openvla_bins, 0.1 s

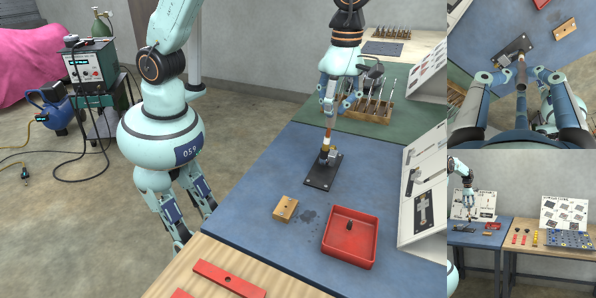R 262 -96 660, 4 84 55, -99 -2 11, 18, tips 0 -17 146, 14 8 147, -15 9 146. Base. Camera 518, -4 -83 -55

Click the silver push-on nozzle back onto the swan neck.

128 134 132 128 128 128 5 128 128 128 128 128 128 128 128 128 128 128 128
